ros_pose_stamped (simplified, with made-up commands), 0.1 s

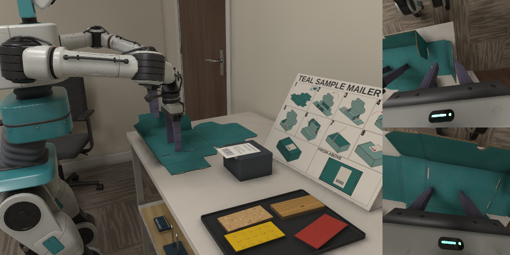R 481 -62 15, 0 0 -100, 2 100 0, 84. L 475 171 74, 0 -8 -100, 2 100 -8, 51. Base. Camera 147 -1129 462, 34 88 -33, 93 -37 -5
right_pose: {position: {x: 0.4812, y: -0.0617, z: 0.0148}, orientation: {x: 0.009, y: 1.000, z: 0.000, w: 0.001}}
right_gripper: {position: 0.0840}
left_pose: {position: {x: 0.4754, y: 0.1714, z: 0.0744}, orientation: {x: 0.011, y: 0.999, z: -0.041, w: 0.002}}
left_gripper: {position: 0.0506}
base: {forward: 0.0000, left: 0.0000, turn_left: 0.000}

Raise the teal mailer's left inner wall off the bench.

right_pose: {position: {x: 0.4799, y: -0.0632, z: 0.0008}, orientation: {x: 0.005, y: 1.000, z: 0.002, w: -0.003}}
right_gripper: {position: 0.0841}
left_pose: {position: {x: 0.4765, y: 0.1528, z: 0.0664}, orientation: {x: 0.011, y: 1.000, z: -0.019, w: 0.002}}
left_gripper: {position: 0.0503}
base: {forward: 0.0000, left: 0.0001, turn_left: 0.000}
